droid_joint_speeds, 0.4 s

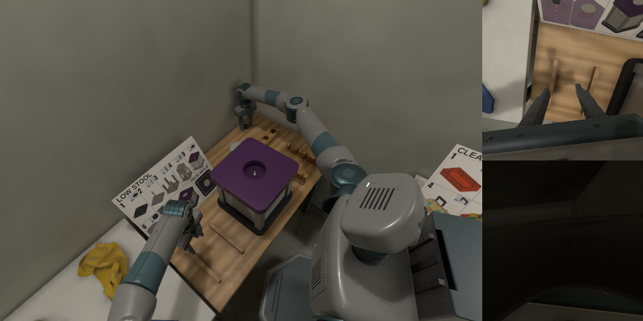R joints 80 66 -91 42 -85 81 -165, 567 -781 19, -1 0 -100, -62 -78 0, 60. L joints 108 15 -108 103 -76 73 -101, 551 1 141, 0 0 -100, -7 -100 0, 60. Torso joints 596. Base. Camera 260 227 1018, 21 -58 -79, -96 -28 -5

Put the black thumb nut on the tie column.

[-0.01, 0.02, 0.00, 0.04, 0.00, -0.02, 0.01, 0.84, 0.00, 0.00, 0.00, 0.00, 0.00, 0.00, 0.00, 0.53, 0.000, 0.000, 0.000, 0.000]
